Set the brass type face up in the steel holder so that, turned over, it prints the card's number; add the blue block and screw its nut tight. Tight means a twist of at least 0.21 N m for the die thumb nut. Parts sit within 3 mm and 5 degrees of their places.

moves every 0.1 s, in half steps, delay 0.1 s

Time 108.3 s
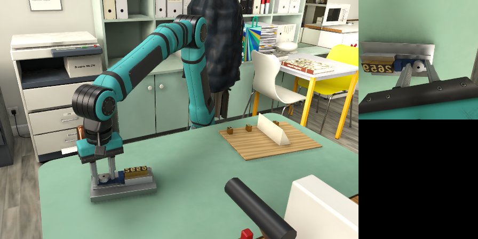C525 R451626407500600501419500442035

R500496503500374500500
R500496503498374499500
R500496503498374499500
R500496503500374500500
R500498503499374502500
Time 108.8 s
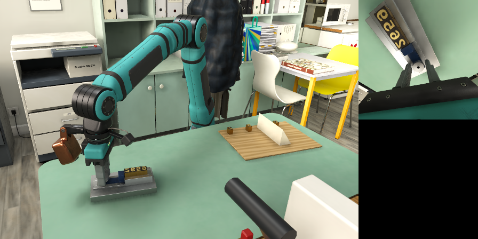C525 R451626407500600501507501400035

R500498503499374502500
R500498503498374499500
R499496502500374500500
R499496502500374500500
R500496503500374500500
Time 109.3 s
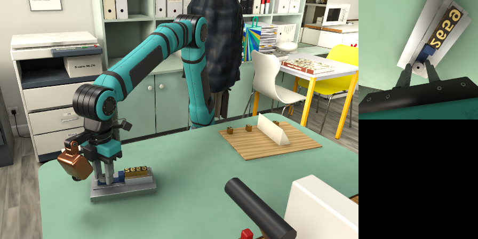C525 R451626407499600500588501453035

R500496503498374499500
R500498503498374499500
R500498503500374500500
R500496503500374500500
R502496501500374500500
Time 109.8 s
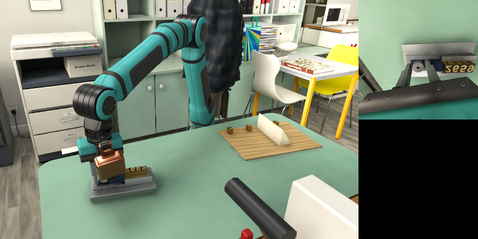C525 R451626407499600499586501551035

R500496503501374498500
R500498503500374500500
R499498502500376500500
R500496503500376500500
R500496503500374500500
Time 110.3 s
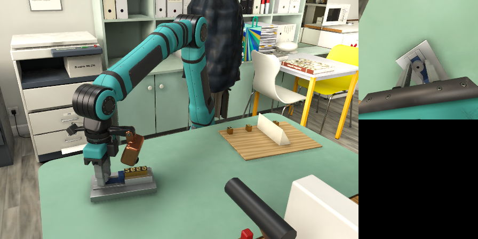C525 R451626407500600499502501600035

R500496503500376500500
R500498503500394500500
R500498503502422501482
R500498503502478501500
R502496501500532500500
